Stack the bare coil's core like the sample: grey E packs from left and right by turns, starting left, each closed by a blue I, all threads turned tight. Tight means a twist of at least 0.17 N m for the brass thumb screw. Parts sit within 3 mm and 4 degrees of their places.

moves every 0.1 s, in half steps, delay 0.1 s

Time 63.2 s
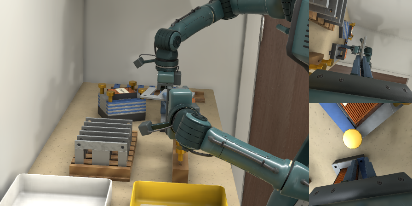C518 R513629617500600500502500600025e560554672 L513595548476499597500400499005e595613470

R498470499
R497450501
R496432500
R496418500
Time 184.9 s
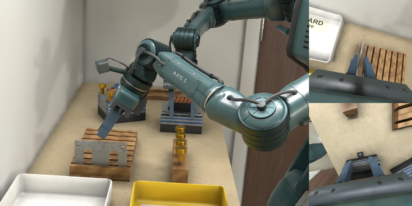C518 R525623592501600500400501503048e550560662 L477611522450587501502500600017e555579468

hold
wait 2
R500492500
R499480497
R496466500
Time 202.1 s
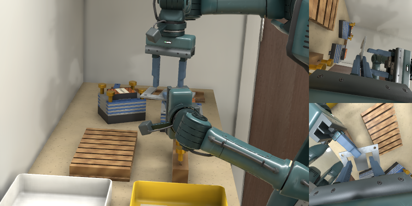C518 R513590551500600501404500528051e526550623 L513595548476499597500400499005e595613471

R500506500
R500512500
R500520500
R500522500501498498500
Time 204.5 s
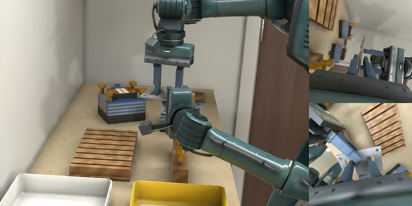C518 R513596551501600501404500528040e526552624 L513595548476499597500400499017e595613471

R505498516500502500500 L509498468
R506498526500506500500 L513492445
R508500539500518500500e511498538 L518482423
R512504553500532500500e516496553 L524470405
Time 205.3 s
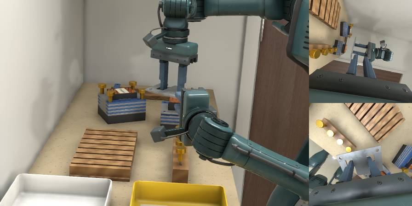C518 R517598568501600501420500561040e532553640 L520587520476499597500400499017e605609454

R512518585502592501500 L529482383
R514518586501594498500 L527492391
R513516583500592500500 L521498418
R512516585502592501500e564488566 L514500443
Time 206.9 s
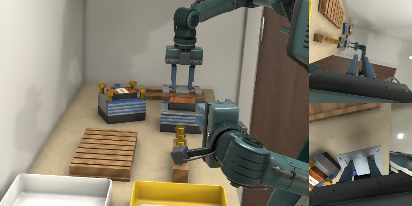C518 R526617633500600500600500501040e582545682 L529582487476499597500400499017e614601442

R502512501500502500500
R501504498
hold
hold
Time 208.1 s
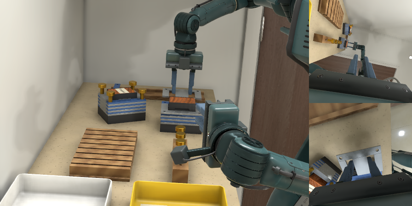C518 R526620634500600500600500497040e582546682 L529582487476499597500400499017e614601443

R500504484
R501504478
R500504475
R500502472
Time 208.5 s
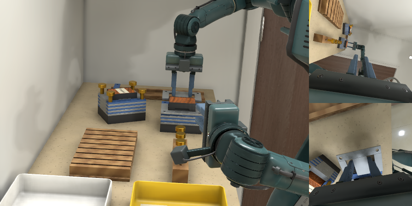C518 R526621631500600500600500497040e580547681 L529582487476499597500400499017e614601443

R500500472
R500500472
R500500472
R500500468
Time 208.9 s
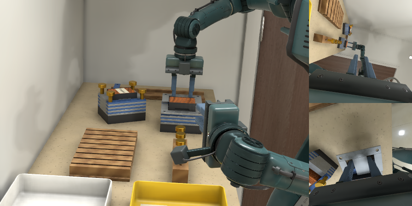C518 R526621625500600500600500497040e576549680 L529582487476499597500400499017e614601443

R499498469
R499498474
R499500481e483500493
R500500491
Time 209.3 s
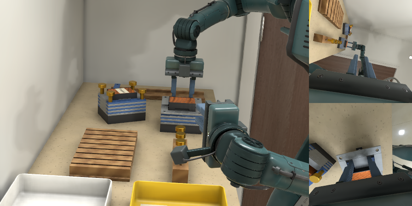C518 R526621619500600500600500497040e571552678 L529583487476499597500400499017e614601442

R500498496
hold
hold
hold
R500498500500500500510
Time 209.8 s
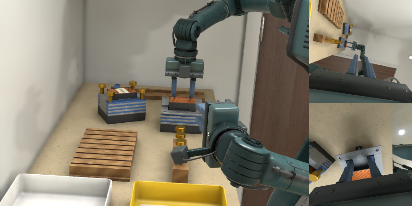C518 R526621618500600500600500497040e570552677 L529582487476499597500400499017e614601442

R500498500500500500508
hold
hold
R500498500
R500494500
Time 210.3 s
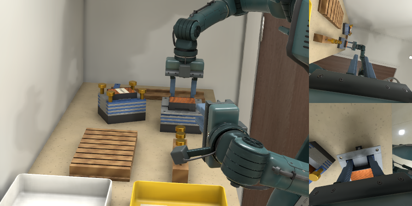C518 R526621618500600500600500497048e570552677 L529582487476499597500400499017e614601442

R500490504
R500484512
R500486528
R501492547
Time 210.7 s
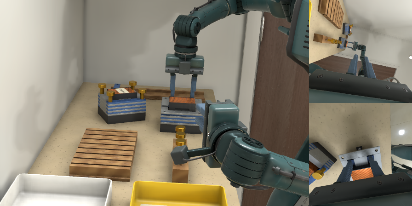C518 R526618621499600500600501497048e573550678 L529583487476499597500400499017e614601442

R502500557
R502506554
R500512537
R499518513
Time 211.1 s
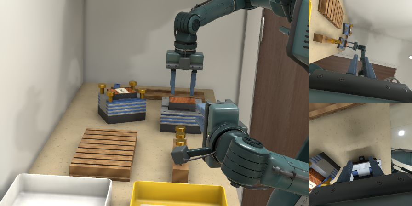C518 R526619631500600500600500497048e580546681 L529582487476499597500400499017e614601442

R500516496
R500508484
R500502475
R501500470
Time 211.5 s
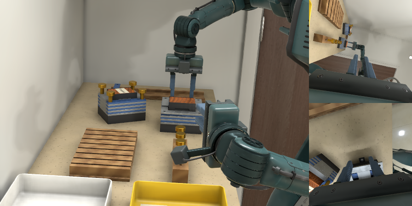C518 R526621629500600500600500497048e578548680 L529582487476499597500400499017e614601442

R500500472
R499500477
R499500481
R498500487
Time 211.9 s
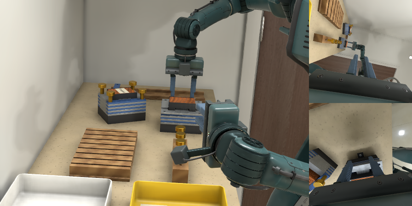C518 R526622624500600500600500497048e575550679 L529582487476499597500400499017e614601442

R499500493
hold
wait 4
R500502500
hold
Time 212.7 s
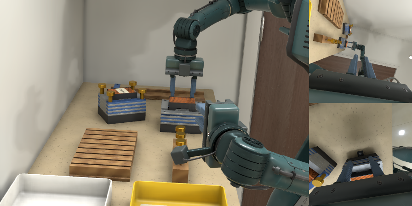C518 R526622623500600500600500497048e574550679 L529582487476499597500400499017e614601442

hold
hold
R501492503500498500500
R498484508500494500500
R488478516500482500500
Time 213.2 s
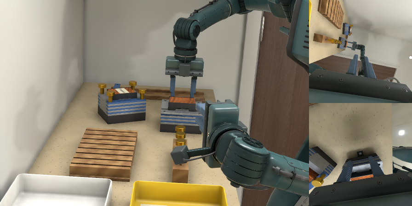C518 R526621623500600500600500498048e574550679 L529583487476499597500400499017e614601442

R479478525500468500500
R467486534500446500500
R455494543502426501484
R447500546502414501500
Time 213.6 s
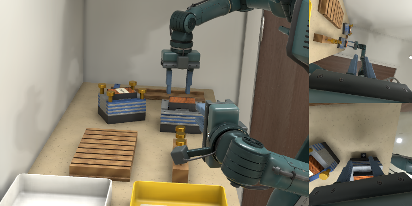C518 R522617628500600500598500522048e575549680 L529582487476499597500400499017e614601442

R441506547500408500500
R441510547500406500500
R444510546502404501500
R443510548502402501500e476506489
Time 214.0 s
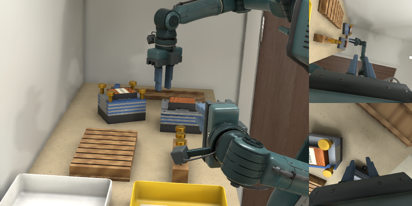C518 R510618638500600499564501577032e572550678 L529582487476499597500400499017e614601442

R441510547500402500500e473506487
R441508547500404500500e468506484
R443508548502404501500
R443508548502402501500
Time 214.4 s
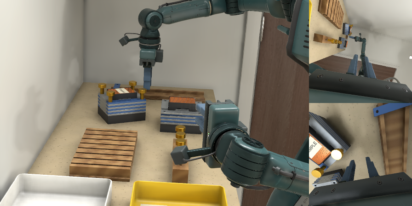C518 R496620649500600499489501599032e565552674 L529583487476499597500400499017e614601443

R444510546502404501500
R441510547502402501500
R441510547502404501500
R444510546502406501500
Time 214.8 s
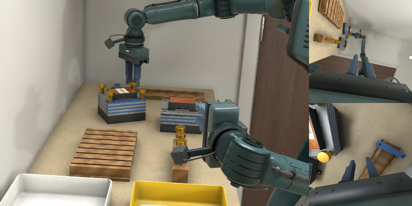C518 R485622658500600499433501574032e558554670 L529582487476499597500400499017e614601443

R445512545502410501500
R453516538502424501500
R465520529503440499500
R478518518502464501500
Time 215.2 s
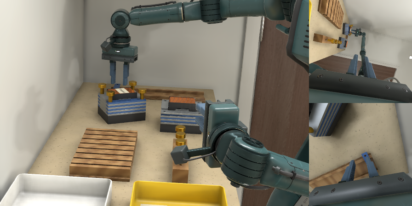C518 R474625667500600499402500520032e548557661 L529582487476499597500400499017e614601442

R491514508502482501500
R497508505
hold
hold
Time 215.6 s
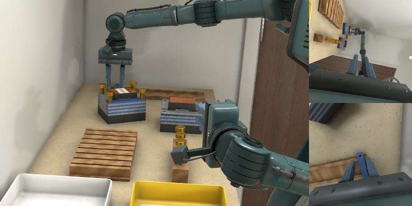C518 R471628670500600500400500502032e544559656 L529582487476499597500400499017e614601442

hold
R500500500
hold
R499504497
R499510493
R501516487503500499500
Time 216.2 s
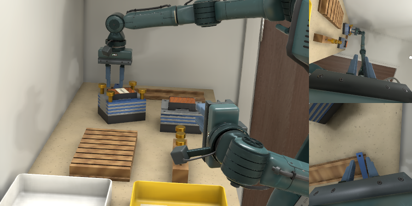C518 R471628670500600501400500503032e544559656 L529582487476499597500400499017e614601443

R500520484505500498500
R500520488504500500500
R500514496
R502506501
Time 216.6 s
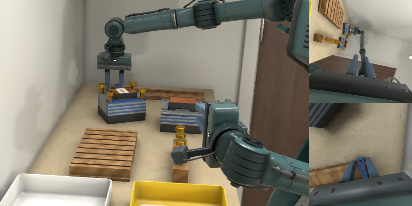C518 R471632667500600503400500503032e544561655 L529583487476499597500400499017e614601443

R500502500
Re496492500
hold
hold
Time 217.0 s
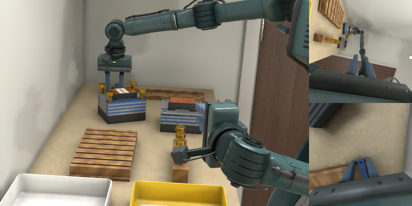C518 R471633667500600503400500503032e543561655 L529583487476499597500400499017e614601443

hold
R500500500500500500478
hold
hold
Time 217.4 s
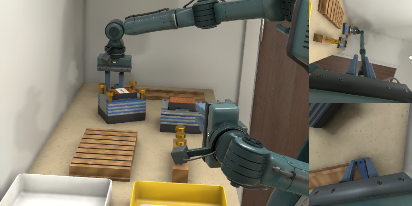C518 R471633667500600503400500503026e543560655 L529582487476499597500400499017e614601442

hold
hold
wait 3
R500494500
R500484500
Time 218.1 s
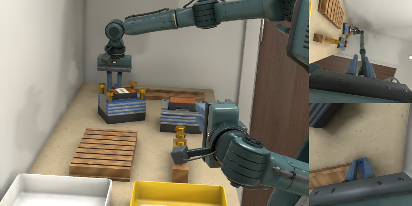C518 R471633667500600503400500503020e543560655 L529582487476499597500400499017e614601442

R500468500
R500454500
R501438498500502500500
R505430491500506500500
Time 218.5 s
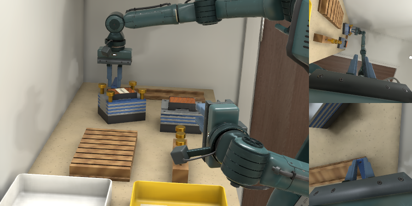C518 R471623667500600503400500503020e545556659 L529583487476499597500400499017e614601442

R514434476500514500500
R523446460500524500500
R533462438500536500500
R543478421500546500500
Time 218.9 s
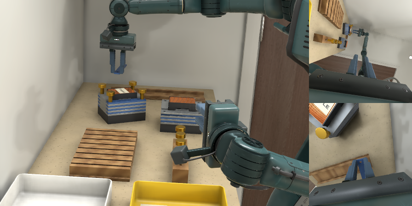C518 R474612660500600503401499517020e549552663 L529582487476499597500400499017e614601442

R551490405499554502500
R557496395497562501500e522498517
R558500390497564501500e509498508
R558500390497564501500e500502500
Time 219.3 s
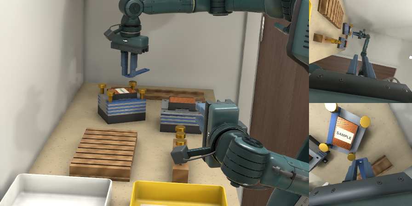C518 R486610640500600503417498555020e554552668 L529582487476499597500400499017e614601442

R560502389497564501500e494508494
R560502389496564500500e486510488
R560500387496566500500e479510481
R559500388497566501500e473510475
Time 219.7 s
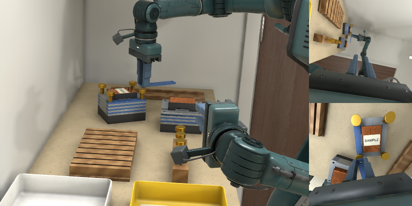C518 R498610617500600502451499587020e554553667 L529583487476499597500400499017e614601443

R555506398498560499500
R548510410497552498500
R537512431496542500500
R527514449497530501500
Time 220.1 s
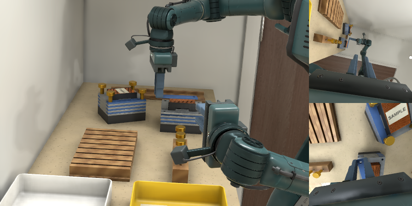C518 R509611596500600500490500600020e548556662 L529582487476499597500400499017e614601442

R515512469500518500500
R508512486500508500500
hold
hold
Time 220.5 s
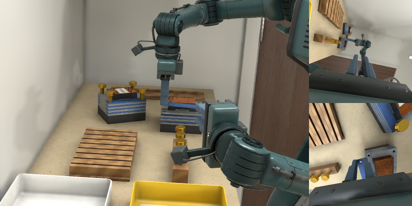C518 R512614590499600500502500600020e545559658 L529583487476499597500400499017e614601442

hold
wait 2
R499504506
R499510513
R501518523
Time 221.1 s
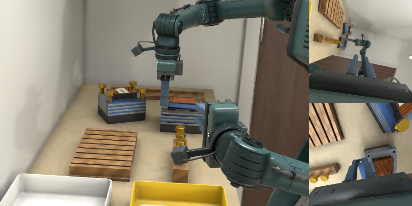C518 R512614591499600500502500600020e546559659 L529583487476499597500400499017e614601442

R502520529500502500500
R501520526
R501518519
R501512510
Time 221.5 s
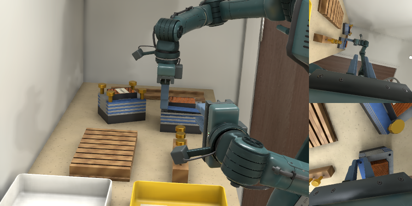C518 R512619597499600500503501600020e549559662 L529582487476499597500400499017e614601442

R502506505
hold
hold
hold
R499500502500500500510
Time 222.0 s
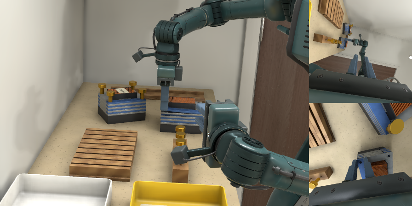C518 R512620598500600499503501600020e550559663 L529582487476499597500400499017e614601442

R499500502500500500505
R500500500
hold
R500496500500494500500
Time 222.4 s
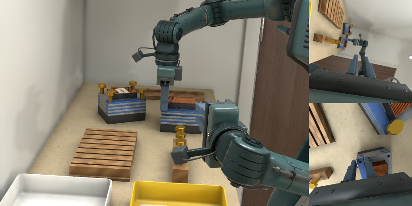C518 R512620598500600499503501600025e550559663 L529582487476499597500400499017e614601442

R498488499500484500500
R496480495500466500500
R498474487500442500500
R498476478500418500500e484486488
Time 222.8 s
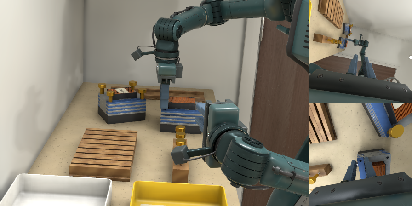C518 R512618597500600499490500599025e550559663 L529582487476499597500400499017e614601442

R503482470500400500500e479488484
R508490461500390500512e477492480
R511496456499384502500
R511498456500384500500
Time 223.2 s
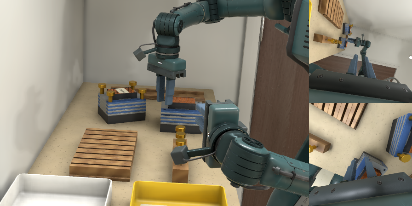C518 R513614591500600499428501569030e546556659 L529583487476499597500400499017e614601443

R511498456500384500500
R511498456500384500500
R513500457499384502500
R512500459499384502500e477494468
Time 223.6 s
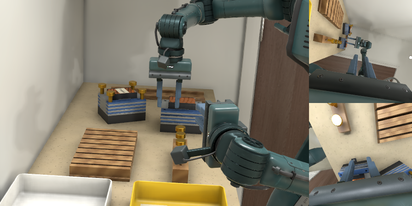C518 R515613582501600499401501490037e540557653 L529582487476499597500400499017e614601442

R511498456500384500500e474490465
R511498456500384500500
R511500456500382500500
R513500457497384501500
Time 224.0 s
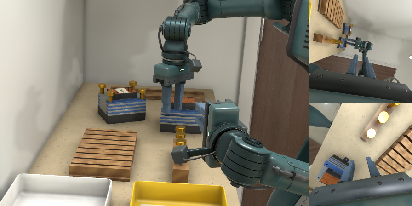C518 R518613571501600500452500412037e534556643 L529582487476499597500400499017e614601442

R512498454497384501500
R511498456499384502500
R511498456500384500500e480488459
R511498460500390500500e482486462
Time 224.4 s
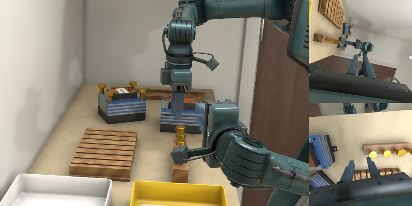C518 R520613563500600500525500403037e531555637 L529582487476499597500400499017e614601442

R509498464499404502500
R507500472499426502500
R504500481499450502500
R503500490500474500500
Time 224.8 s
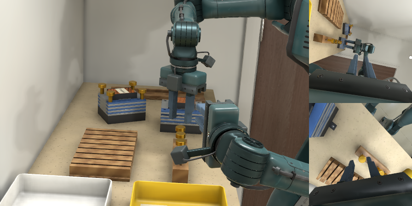C518 R522613555500600500582500443037e528553630 L529582487476499597500400499017e614601442

R502500497500490500500
hold
hold
R500506500
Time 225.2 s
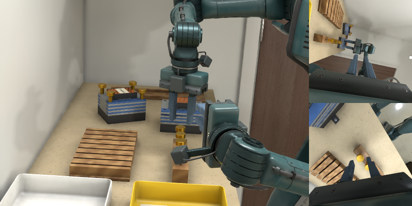C518 R523613554500600500588500453037e527553629 L529582487476499597500400499017e614601442

R502512501
R501522503
R501526503
R499522502
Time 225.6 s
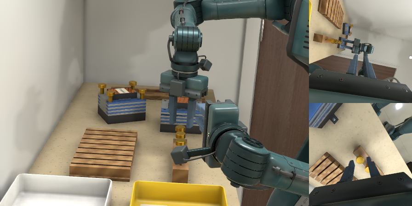C518 R523616554500600500588500453037e528555629 L529582487476499597500400499017e614601442

R500516500
R500508500
hold
hold
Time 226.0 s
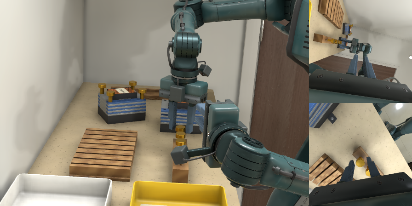C518 R523619554500600500588500453037e528557629 L529582487476499597500400499017e614601442

R500500500500500500478
hold
hold
hold
hold
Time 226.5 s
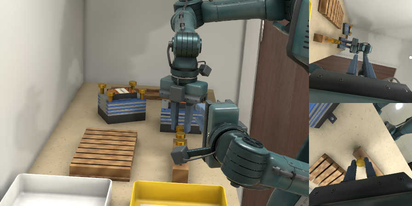C518 R523619554500600500588500453024e528557629 L529582487476499597500400499017e614601442

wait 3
R500490500
R500478500
R500458500500504500500
R499440502500506500500
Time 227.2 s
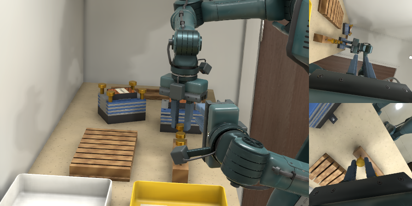C518 R523617554500600500588500453024e528556629 L529582487476499597500400499017e614601442

R502426505500506500500
R504424514501508498500
R509436537501508498500e509462533
R515454563500508500500
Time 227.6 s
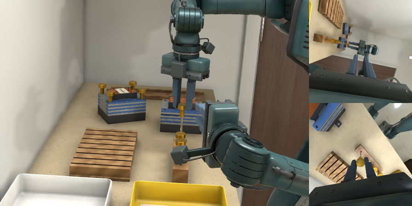C518 R523602556500600500586500448024e528549631 L529582487476499597500400499017e614601442

R521474592500508500500
R527490612500508500500
R531496621500508500500
R531498623501508498500
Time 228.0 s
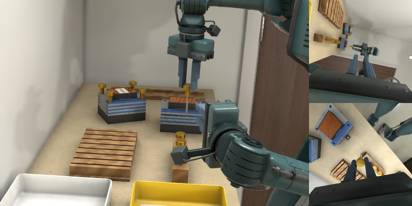C518 R527595574500600500582500443024e536545649 L529583487476499597500400499017e614600443

R530498625501508498500
R530498622501508498500
R527502614503508499500
R526506600503508499500
